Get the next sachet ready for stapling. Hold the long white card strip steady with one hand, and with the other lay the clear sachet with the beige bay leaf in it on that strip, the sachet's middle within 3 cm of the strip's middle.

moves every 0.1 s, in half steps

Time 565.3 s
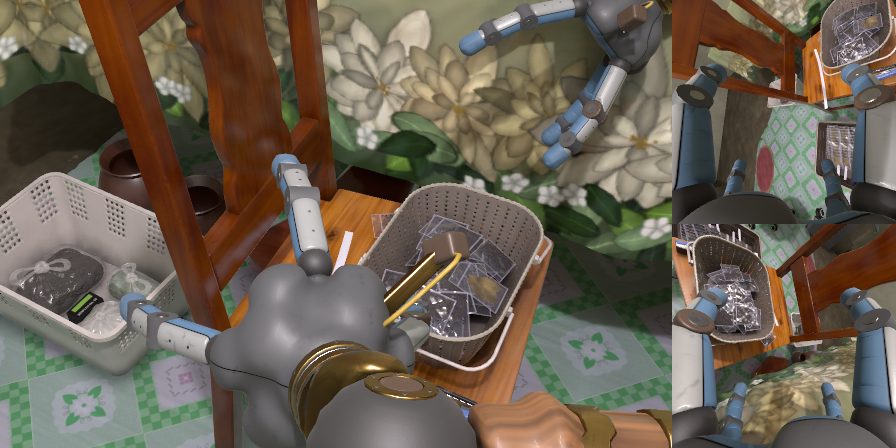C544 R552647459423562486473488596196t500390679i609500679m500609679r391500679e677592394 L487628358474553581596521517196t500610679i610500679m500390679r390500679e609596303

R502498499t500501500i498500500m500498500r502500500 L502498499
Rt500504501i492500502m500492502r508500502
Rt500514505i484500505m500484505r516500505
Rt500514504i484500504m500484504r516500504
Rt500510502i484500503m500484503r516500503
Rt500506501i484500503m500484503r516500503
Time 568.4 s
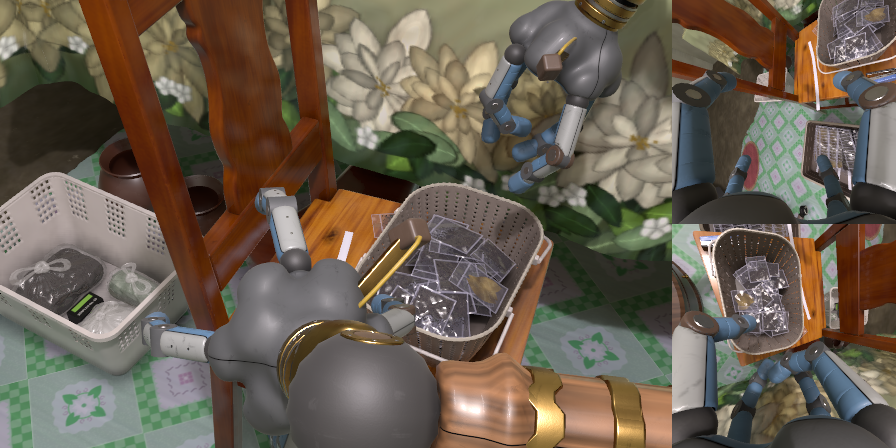C544 R545654444457590497479493597065t500435679i484500643m500520679r465500679e668594398 L484641368475562575597513522175t500598679i596500679m500404679r404500679e605596304

R484512468504506467500i493500488 L495538531489492490500t500497500i496500500m500504500r504500500
R484510468504506467500i493500488 L496538528489494490500t500496500i496500500m500504500r504500500
R484512468504508467500i494500488 L495536526490494492500t500496500i496500500m500504500r504500500
R485512470504508467500i495500489 L495532524492494491500t500497500i496500500m500504500r504500500
R485512470504506467500i498500491 L495530524493494492500t500497500i496500500m500504500r504500500
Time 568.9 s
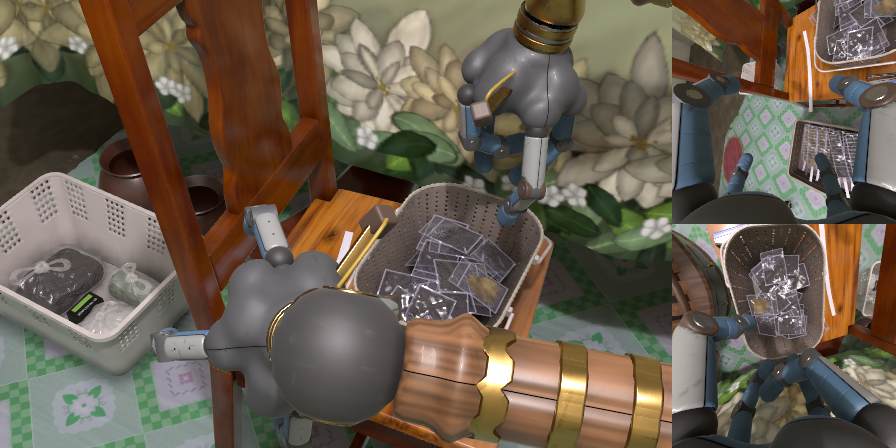C544 R542658435487599504484494598065t500435679i474500624m500520679r465500679e652596407 L482652375477570567596505527163t500592679i590500679m500410679r410500679e600596304

R484512468504506467500i499500493 L494526522494496494500t500497500i496500500m500504500r504500500
R483514466504506467500i500500495 L498524520494496494500t500496500i495500500m500505500r505500500
R483514466502506468500i501500495 L498524517494496494500t500496500i495500500m500505500r505500500
R482514464502508468500i501500495 L497520515495498496500t500496500i495500500m500505500r505500500
R481516463502508468500 L497518515496498498500t500496500i495500500m500505500r505500500
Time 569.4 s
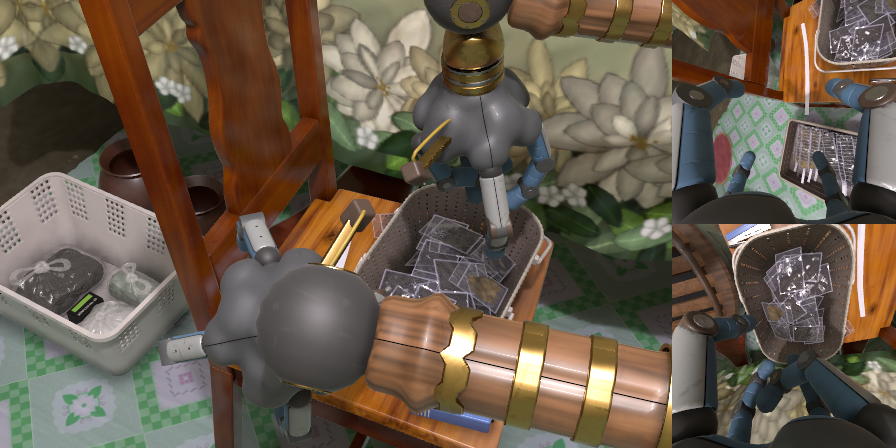C544 R538663426518598508488494599065t500435679i474500614m500520679r465500679e629594416 L481660381479575563595501530150t500587679i583500679m500417679r417500679e594596305

R482516462503506470500i500500499 L498516513496498498500t500496500i495500500m500505500r505500500
R485514467504504475500 L500512512499498498500t500496500i495500500m500505500r505500500
R487512473501504481500 L501508509499498498500t500496500i495500500m500505500r505500500
R494506485 L502506503t500496500i495500500m500505500r505500500
R500500496 L501500502t500496500i495500500m500505500r505500500
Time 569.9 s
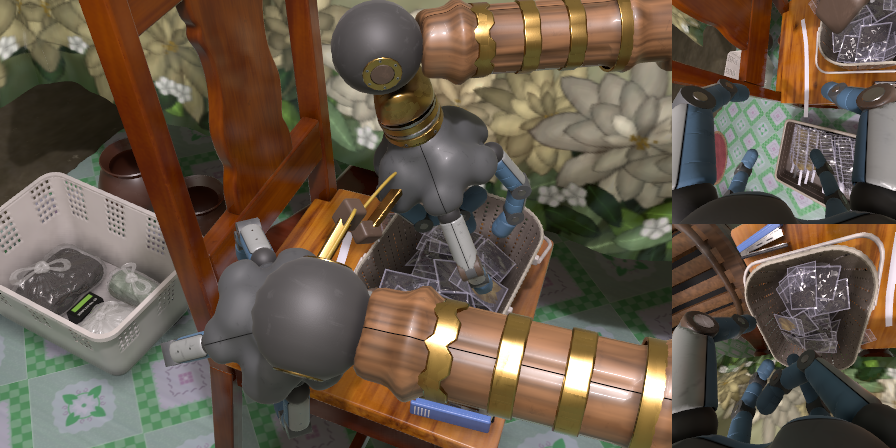C544 R534666418539592510491493599065t500435679i474500613m500520679r465500679e611589418 L480664383480577561595500531136t500580679i576500679m500424679r424500679e592596306

Lt500496500i495500500m500505500r505500500
R503498501500500500500 Lt500496500i495500500m500505500r505500500
Lt500496500i495500500m500505500r505500500
Lt500495500i495500500m500505500r505500500
Lt500495500i495500500m500505500r505500500
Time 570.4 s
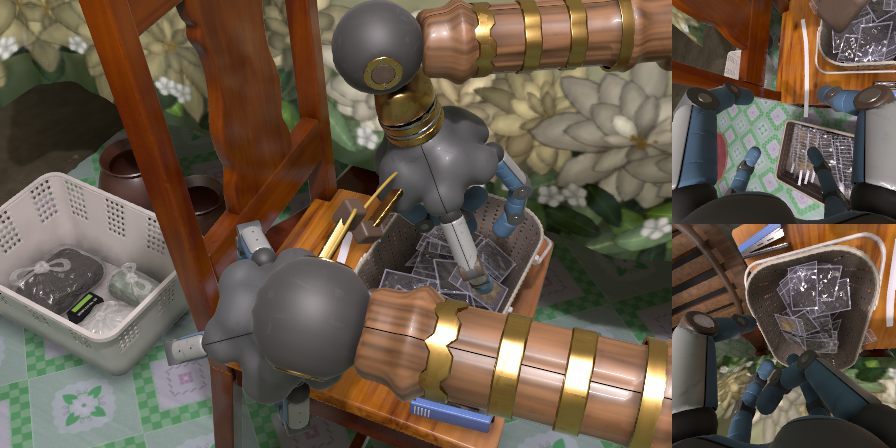C544 R535666418539592510491493599065t500435679i474500613m500520679r465500679e611589418 L480663383480577561595500531124t500574679i569500679m500431679r431500679e592596306

Rt500505500r505500500 Lt500495500i495500500m500505500r505500500
Rt500510504r507500501 Lt500495500i495500500m500505500r505500500
Rt500508504r514500494 Lt500495500i495500500m500505500r505500500
Rt500511503r514500494 Lt500495500i495500500m500505500r505500500
Rt500516500r514500493 Lt500495500i495500500m500505500r505500500
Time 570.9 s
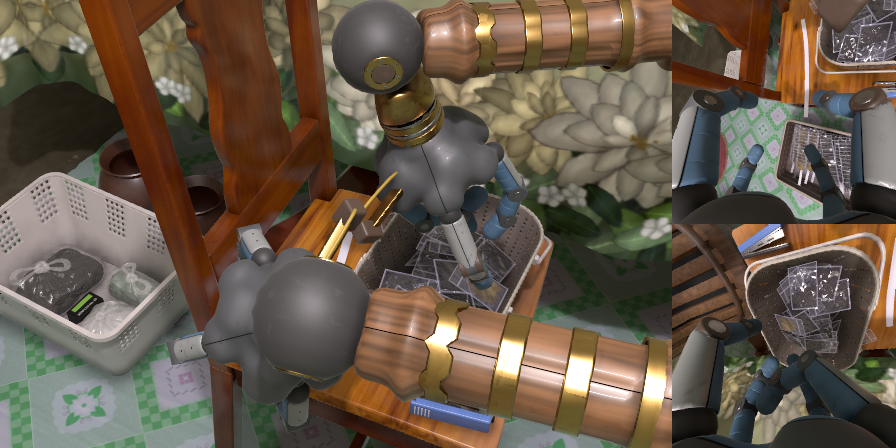C544 R535666418539592510491493599055t500446683i474500613m500520679r478500675e611589418 L480663383480577561595500531107t500565679i561500679m500439679r439500679e592596306

Rt500518498r513500492 Lt500495500i495500500m500505500r505500500
Rt500518497r513500492 Lt500495500i495500500m500505500r505500500
Rt500514497r511500494 Lt500495500i495500500m500505500r505500500
Rr510500495 Lt500495500i495500500m500505500r505500500
Rt500504499r509500495 Lt500494500i495500500m500505500r505500500
